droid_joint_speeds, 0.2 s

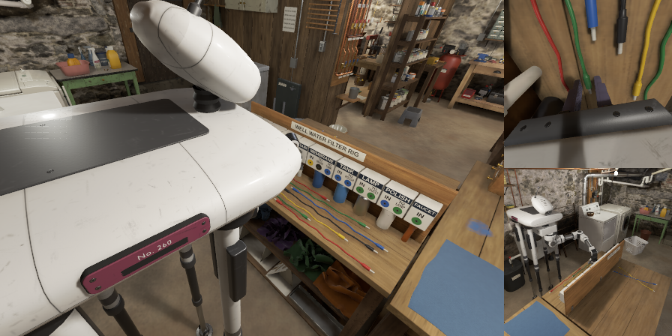R joints -77 93 98 105 97 81 53, 701 232 884, 7 10 -99, -99 -14 -8, 24. Torso joints 666. Base. Camera -38 -396 1625, 52 62 -59, 79 -62 4

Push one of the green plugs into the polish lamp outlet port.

[0.02, -0.04, 0.06, -0.03, 0.06, -0.05, 0.00, 0.78, 0.000, 0.000, 0.000, 0.00]
